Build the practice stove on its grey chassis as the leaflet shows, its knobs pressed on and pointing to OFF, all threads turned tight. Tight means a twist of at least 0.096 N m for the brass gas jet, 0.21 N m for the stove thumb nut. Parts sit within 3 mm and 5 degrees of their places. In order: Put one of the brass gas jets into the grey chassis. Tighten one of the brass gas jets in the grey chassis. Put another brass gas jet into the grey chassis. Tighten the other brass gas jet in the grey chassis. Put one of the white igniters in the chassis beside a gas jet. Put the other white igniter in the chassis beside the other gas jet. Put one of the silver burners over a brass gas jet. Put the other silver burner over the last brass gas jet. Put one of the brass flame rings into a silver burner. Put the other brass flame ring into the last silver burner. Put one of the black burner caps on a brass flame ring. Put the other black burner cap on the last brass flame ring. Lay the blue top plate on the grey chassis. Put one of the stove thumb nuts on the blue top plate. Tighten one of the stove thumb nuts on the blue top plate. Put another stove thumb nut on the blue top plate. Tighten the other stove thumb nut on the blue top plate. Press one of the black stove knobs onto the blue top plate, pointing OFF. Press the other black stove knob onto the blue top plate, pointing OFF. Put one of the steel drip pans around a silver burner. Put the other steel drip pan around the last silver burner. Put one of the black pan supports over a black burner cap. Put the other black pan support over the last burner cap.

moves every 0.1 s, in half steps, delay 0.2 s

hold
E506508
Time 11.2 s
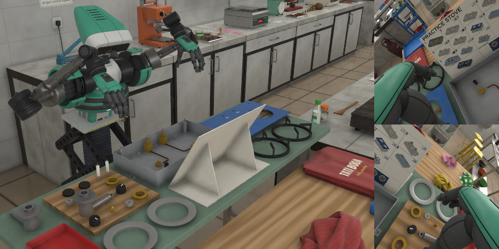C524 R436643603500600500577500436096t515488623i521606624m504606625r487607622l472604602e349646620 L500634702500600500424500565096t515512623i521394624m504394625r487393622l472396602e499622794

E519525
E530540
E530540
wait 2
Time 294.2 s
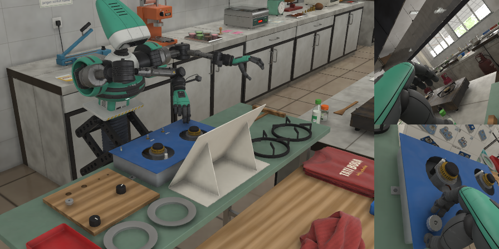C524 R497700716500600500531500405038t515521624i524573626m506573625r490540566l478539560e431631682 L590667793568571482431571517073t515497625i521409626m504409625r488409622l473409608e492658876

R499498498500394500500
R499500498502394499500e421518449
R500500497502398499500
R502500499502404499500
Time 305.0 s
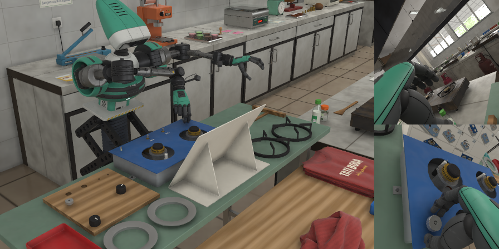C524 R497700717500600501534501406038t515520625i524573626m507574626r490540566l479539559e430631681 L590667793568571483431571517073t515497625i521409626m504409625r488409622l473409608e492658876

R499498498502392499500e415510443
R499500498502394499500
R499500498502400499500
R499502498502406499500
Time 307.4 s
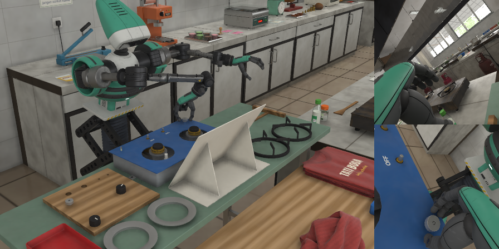C524 R497699717500600501400500504038t515520625i524573626m507574626r490540566l479539559e445641697 L590667793568571483431571517073t515497625i521409626m504409625r488409622l473409608e492657876

R500498500500500500500
hold
hold
R500500500t500504500i500496500m500496500
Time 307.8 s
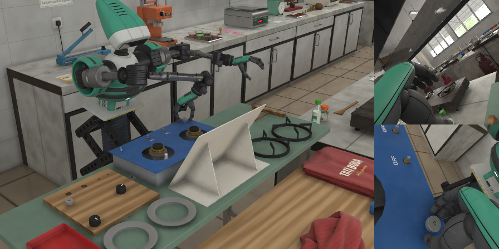C524 R497699717500600501400500498038t515520625i524573626m507574626r490540566l479539559e445641697 L590667793568571483431571517073t515497625i521409626m504409625r488409622l473409608e492658876

Rt500506500i500494500m500494500
R500500500i500494500m500494500
Rt500505500i500494500m500494500
Rt500505500i500494500m500494500
Rt500500499i500494500m500494500
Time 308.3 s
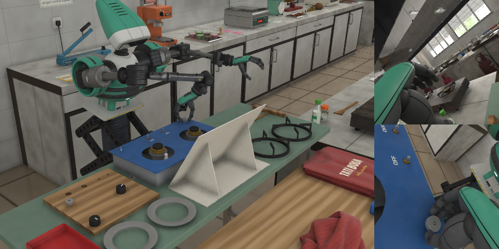C524 R497700717500600501400500498028t515525625i524567626m507568626r490540566l479539559e445641697 L590667793568571483431571517073t515497625i521409626m504409625r488409622l473409608e492658876

Rt500501499i499498499m500498499
Rt500508498i499496498m500497498r500500499
Rt501514497i499494498m499495497r500500497l500500498
Rt501517496i499492498m499493497
Rt502515496r500500497l501500497
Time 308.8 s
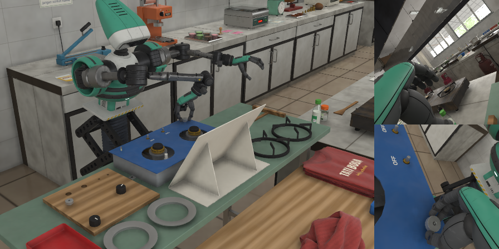C524 R497700717500600501400500498022t515526624i524564626m507563626r490540566l479539559e445641697 L590667793568571483431571517073t515497625i521409626m504409625r488409622l473409608e492658876

Ri498491497r500500497
Rr500500497l501501498
Rr500500497l500500498
hold
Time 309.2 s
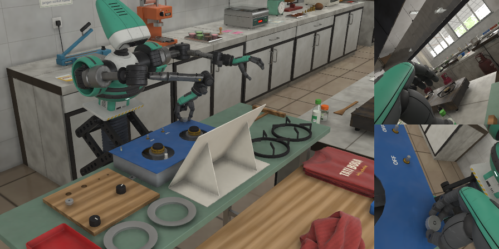C524 R497700717500600501400500498020t515528624i524564626m506563625r490540562l479539557e445641697 L590667793568571483431571517073t515497625i521409626m504409625r488409622l473409608e492658876

Rr500501497l500500498
R500498500500504500500
R500498500500524500500
R500500500500548500500r499501498l500501498e493526480
R500500500500576500500
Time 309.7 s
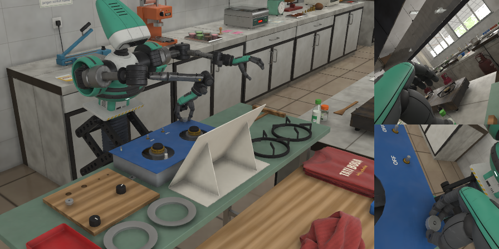C524 R497700717500600501400500499020t515528624i524564625m506563625r491541558l479540553e445641697 L590667793568571483431571517073t515497625i521409626m504409625r488409622l473409608e492658876

R499500498500596500500
R499500498500606500500r500502499l500501499
R499500498501608502500
R499500498501608502500
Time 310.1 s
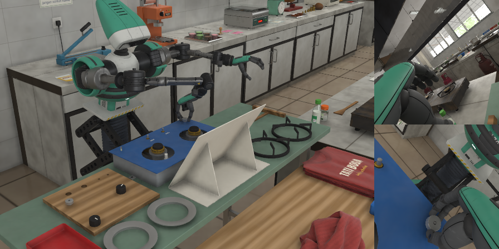C524 R497700717500600500412500547020t514528624i524564625m506563625r490541556l478541551e442646690 L590667793568571483431571517073t515497625i521409626m504409625r488409622l473409608e492658876

R499500498500608500500e421498425
R499500498500608500500
R497500500502608499500e412478438
R499500498502608499500
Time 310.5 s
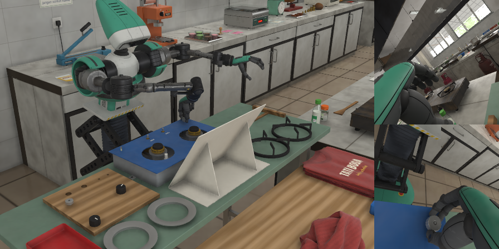C524 R497700717500600500461500592020t514528624i524564625m506563625r490543555l478542551e429647675 L590667793568571483431571517073t515497625i521409626m504409625r488409622l473409608e492657877

R499498498500606500500e422450466
R498498501499600498500
R498500501500594497500
R498498501500584497500e473412518
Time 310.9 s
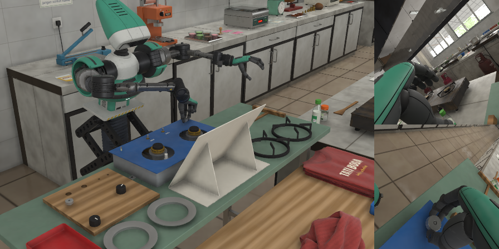C524 R497700716499600500546500589020t514528624i524564625m506563625r490543555l478542551e412641665 L590667793568571483431571517073t515497625i521409626m504409625r488409622l473409608e492658876

R498498501500572500500
R498498501500566500500e505398553
R498498501500564500500
R498500501498564501500e516442544
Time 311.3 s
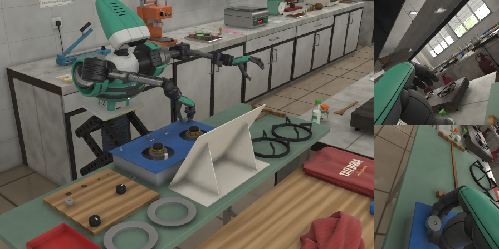C524 R497700716500600501589500546020t514528624i524564625m506563625r490543555l478542551e406624668 L590667793568571483431571517073t515497625i521409626m504409625r488409622l473409608e492658876

R498500501498564501500e515494511
R498498501500568500500e519522495
R498498501500582500500
R500498503498598501500
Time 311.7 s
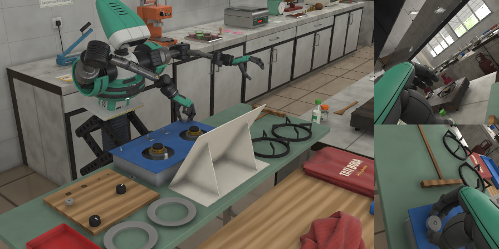C524 R497700717500600501600500507020t513528624i524564625m506563625r490543555l478542551e408612676 L590667793568571483431571517073t515497625i521409626m504409625r488409622l473409608e492657876

R500498503497606503500
R500498503498608501500e575510552
R500500503498608501500
R498500501498608501500t505514497
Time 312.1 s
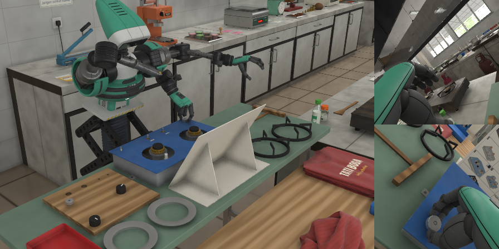C524 R497700716500600502580501440020t513528624i524564625m506563625r490543555l478542551e418613681 L590667793568571483431571517073t515497625i521409626m504409625r488409622l473409608e492657876

R500498503497608503500
R500498503500608503500e562548542
R501500504500608503500e557586515
R501500502500606503500e551616502
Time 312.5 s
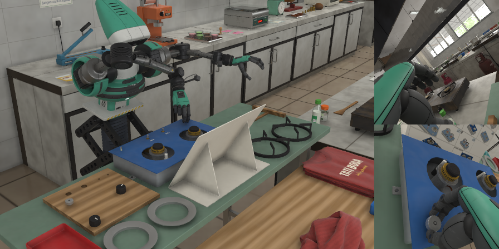C524 R497700716501600501515501401020t514528624i524564625m506563625r490543555l478542551e432618692 L590667793568571483431571517073t515497625i521409626m504409625r488409622l473409608e492657876

R500500500500592503500e533594501
R498500501500570503500
R498500501500540503500e513512515
hold
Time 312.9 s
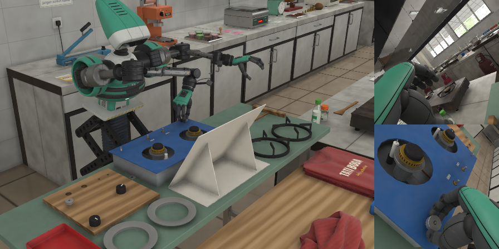C524 R497700716501600501451501413020t514529624i524564625m506563625r490543555l478542551e442636694 L590667793568571483431571517073t515497625i521409626m504409625r488409622l473409608e492657876

R500500500500502500500
hold
Rt502511497i499492498m500495498
Rt501504499i499497499m500498499
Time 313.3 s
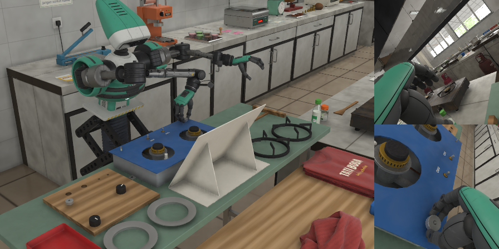C524 R497700717500600500431500428020t515528624i524564625m506563625r490543555l478542551e443638696 L590667793568571483431571517073t515497625i521409626m504409625r488409622l473409608e492658876

Rt500499500i500501500m500501500
Rt500499500i500501500m500501500
Rt500498500i500502500m500502500
Rt500498500i500502500m500502500
Rt500495500i500505500m500506500r500499501l500500501
Rt501494500i500506500m500508500r500498504l500499504
Rr500497505l501497504
Rt500498500r500499506l500499504
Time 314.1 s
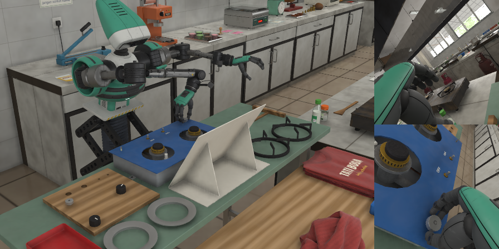C524 R497700717500600500431500428028t514524624i524568626m506567625r490543556l478542551e443638696 L590667793568571483431571517073t515497625i521409626m504409625r488409622l473409608e492658876

Rm501501500r500500503l500500503
Rr500500502l500500503
Rr500500502
Rr500500502l501500502
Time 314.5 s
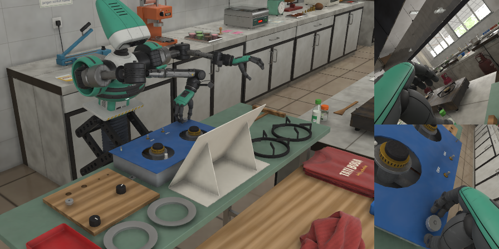C524 R497700717500600500431500428038t515520624i524573626m506573625r490541562l478540556e443638696 L590667793568571483431571517073t515497625i521409626m504409625r488409622l473409608e492658876

R500498500500498500500r500500502
R500498500500480500500r500500502l501500501e495502491
R500500500500454500500e488504479
R498500501502426499500
R498498501502406499500
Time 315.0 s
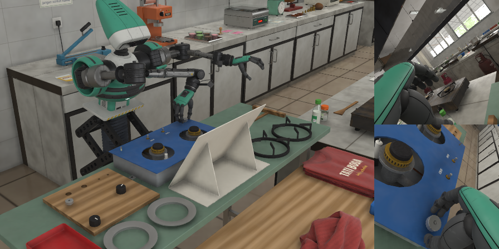C524 R497700717500600500438500421038t515520624i524573626m507573625r490540565l479539559e443638695 L590667793568571483431571517073t515497625i521409626m504409625r488409622l473409608e492658876

R500498500499396498500e458464457
R499498498499394498500
R499498498500392500500e441472445
R500498500500392500500
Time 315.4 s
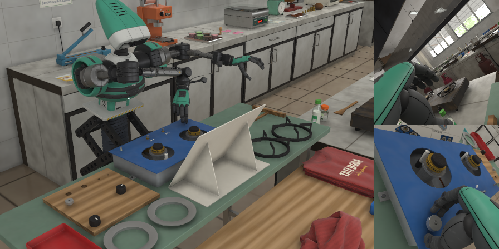C524 R497700717500600501492501400038t515520624i524573626m507573625r490540566l479539559e437634687 L590667793568571483431571517073t515497625i521409626m504409625r488409622l473409608e492658876

R498500501500394500500
R497500500502394499500e420502439
R499500498502394499500
R499500498502394499500
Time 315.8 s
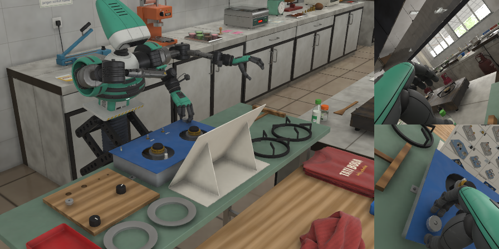C524 R497700717500600500565500424038t515520624i524573626m507573625r490540566l479539559e424631675 L590667793568571482431571517073t515497625i521409626m504409625r488409622l473409608e492658876

R499502498502400499500e432522460
R500500497502406499500
R503498497502412499500
R502500499502416499500
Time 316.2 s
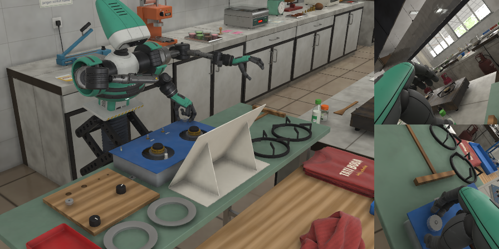C524 R497700717500600500600500498038t515520624i524573626m507573625r490540566l479539559e408634665 L590667793568571483431571517073t515497625i521409626m504409625r488409622l473409608e492658876

R502500499502418499500
R503500497500412500500e515584493
R502500499501406502500
R499504498501400502500
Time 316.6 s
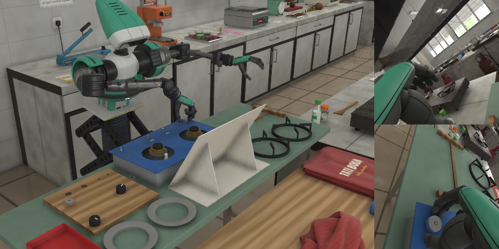C524 R497700717500600500583500556038t515520624i524573626m507573625r490540566l479539559e404640662 L590667793568571483431571517073t515497625i521409626m504409625r488409622l473409608e492657877

R500500500502394499500
R500500503502392499500
R500500503500392500500
R500500500499392498500e587490563
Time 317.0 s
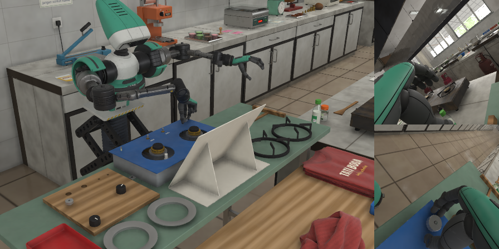C524 R497700716500600501524499597038t515520624i524573626m507573625r490540566l479539559e414654665 L590667793568571483431571517073t515497625i521409626m504409625r488409622l473409608e492658876

R500500500499392498500
R500500500497392500500e579480575
R500502500497390500500e570472577
R502500499496392498500e556458573
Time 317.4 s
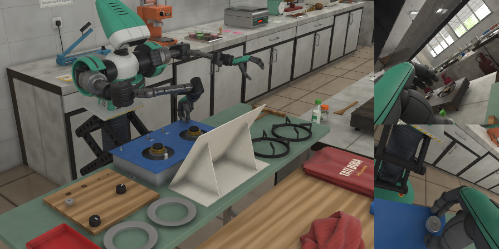C524 R497700717501600502449499586038t515520624i524573626m507573625r490540566l479539559e431655677 L590667793568571483431571517073t515497625i521409626m504409625r488409622l473409608e492657876

R502498499496392498500e542444569
R499498498496406498500e532440557
R500498497497426500500e516450541
R500500497497454500500
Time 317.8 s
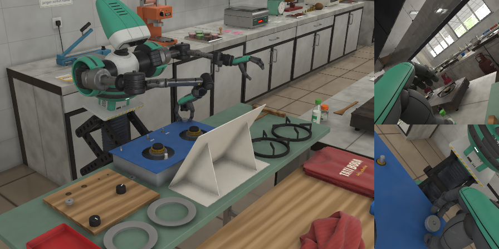C524 R497700717501600502403500526038t515520624i524573626m507573625r490540566l479539559e443648692 L590667793568571483431571517073t515497625i521409626m504409625r488409622l473409608e492657876

R500500497497480500500
hold
hold
Rt500501500i500498500m500499500
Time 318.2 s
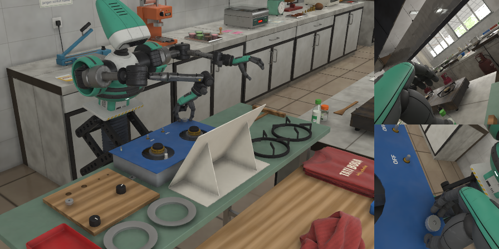C524 R497700717500600501400500498038t515520624i524573626m507573625r490540566l479539559e445641697 L590667793568571483431571517073t515497625i521409626m504409625r488409622l473409608e492658876

Rt500505500i500494500m500495500
Rt500505500
Rt500505500i500494500m500495500
Rt500505500i500494500m500495500
Rt500504500i500494500m500495500
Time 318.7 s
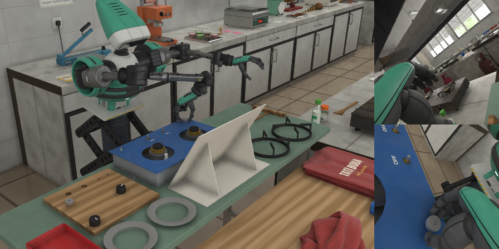C524 R497700717500600500400500498030t515524624i524568626m507570625r490540566l479539559e445641697 L590667793568571483431571517073t515497625i521409626m504409625r488409622l473409608e492657876

Rt500500499i500499500m500495500
Rt500499500m500495500
Rt501510498i499493498m499496498
Rt502522494i498487496m499492496r500500497l500500498
Rt503528491i497484495m499488494
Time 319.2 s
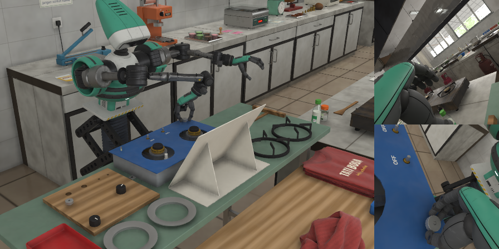C524 R497700717500600500400500498022t515527624i524564626m506563626r490540566l479539559e445641697 L590667793568571483431571517073t515497625i521409626m504409625r488409622l473409608e492657876

R500500500500518500500t503525491i497485495m500489495r500500497l501500497
R500500500500542500500r500500497e494522484
R500500500500570500500r500500497l501500498
R499500498500594500500r500500497l500500498
R499500498501608502500
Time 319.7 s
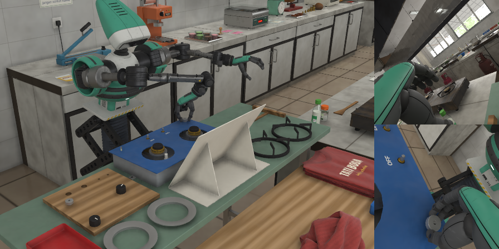C524 R497700717500600500400500507019t514529624i524563626m506562625r490540562l479539556e444643696 L590667793568571483431571517073t515497625i521409626m504409625r488409622l473409608e492657876

R499500498501612502500t504527490i497483494m499488495r500501497l500500498
R499500498500612500500t505531488i497482493m499487494l500501498
R499500498502612499500t505534486i497480492m499485493l500501498
R499500498502612499500t506534486r499501498e411492426
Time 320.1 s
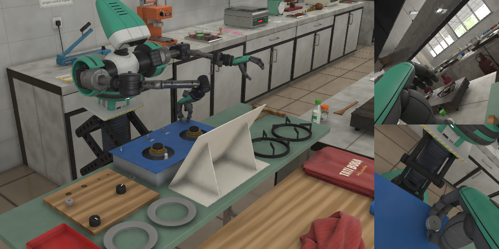C524 R497700717500600500427500568019t514529624i524563626m507562625r491540559l479539554e437647684 L590667793568571483431571517073t515497625i521409626m504409625r488409622l473409608e492657877

R499500498502614499500l500501499
R499500498500614500500i496481493r499501499e409466448
R499500498500612500500
R498498501500602500500e439436483
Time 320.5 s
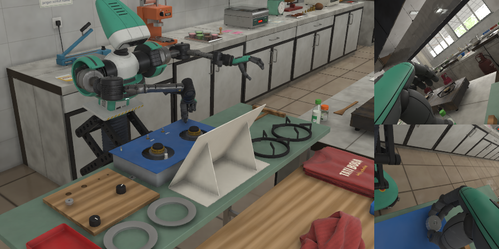C524 R497700717500600500510500600018t512529624i525562625m506562625r490542556l478541552e420646669 L590667793568571483431571517073t515497625i521409626m504409625r488409622l473409608e492657877

R498498501500590497500
R498498501500580497500t508534485r500501500e473408518
R498498501499574498500
R498498501500570500500t509532487m499486494l500501499
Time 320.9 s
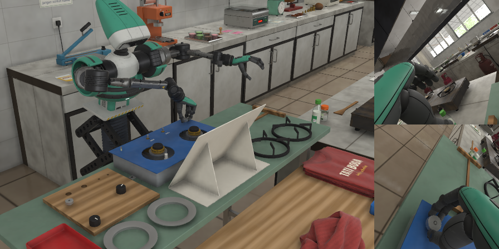C524 R497700716499600500574500567018t512529624i525562626m506562625r490542556l478541551e407634665 L590667793568571483431571517073t515497625i521409626m504409625r488409622l473409608e492657876

R498500501500566500500e513428547
R498500501500570503500t509534485i495480492m499485493e516470526
R498500501500580503500e523514502
R498500501500586500500
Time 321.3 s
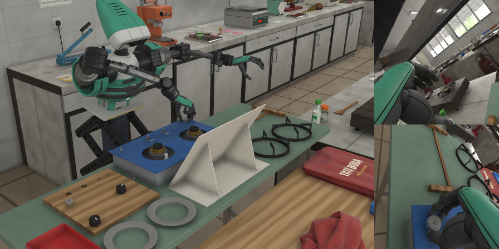C524 R497700716500600501596499528018t513529624i525562626m506562625r490543556l478542551e407616673 L590667793568571483431571517073t515497625i521409626m504409625r488409622l473409608e492658876

R500498500499580498500
R500498503497568500500
R500498503498548501500
R500498500498532501500
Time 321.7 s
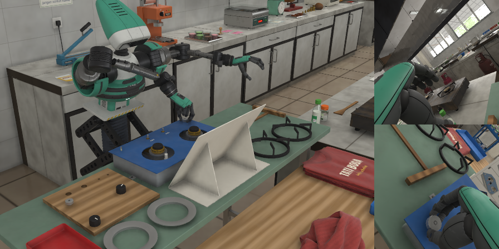C524 R497700716501600501594500466018t513529624i523563626m505562625r490543556l478542551e413616675 L590667793568571483431571517073t515497625i521409626m504409625r488409622l473409608e492658876

R500498500498528501500
R498498501500532500500
R498498501501536502500
R500498500501538502500
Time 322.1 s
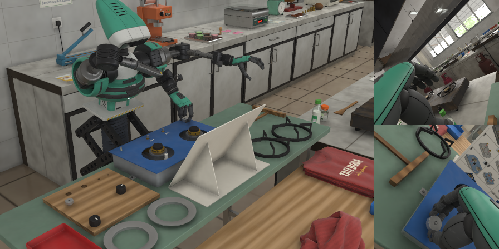C524 R497700717501600500582500443018t512529624i523563626m505562625r490543556l478542551e419616680 L590667793568571483431571517073t515497625i521409626m504409625r488409622l473409608e492658876

R500498500498538501500t512534485e527508517
R498498501498536501500e525518508
R498498501500536500500
R497498500500536500500
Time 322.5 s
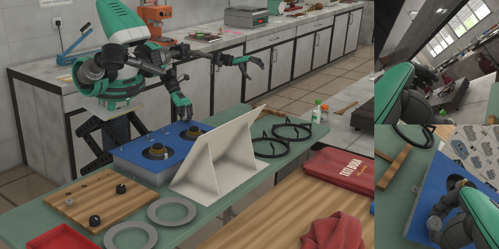C524 R497700717500600500563500422018t510529624i523562626m505563625r490543556l478542551e424616683 L590667793568571483431571517073t515497625i521409626m504409625r488409622l473409608e492658876

R497498500501538502500
R497498500501538502500t515534485
R497498500500538500500
R497498500498538501500
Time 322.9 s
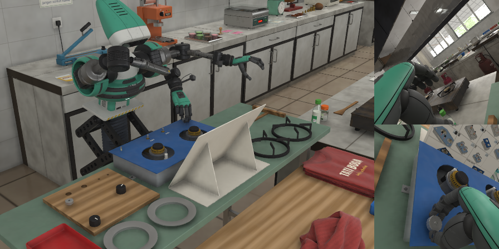C524 R497700717501600501541500409018t509530623i523562626m505564625r490543556l478542551e429619686 L590667793568571483431571517073t515497625i521409626m504409625r488409622l473409608e492657876

R498498501500538503500t518534485i497480492
R498498501501538502500e520506520
R498498501500538500500
R498498501500536500500t520534485
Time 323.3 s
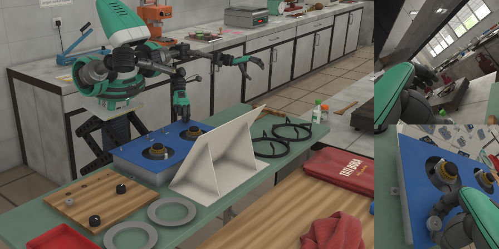C524 R497700716500600500520500402018t508530623i523562626m505564625r490543556l478542551e433621690 L590667793568571483431571517073t515497625i521409626m504409625r488409622l473409608e492657876

R501498502501532502500t521534484i495479491m501486494
R500498500501524502500
R498500501500514500500
Rt511534485m500484493
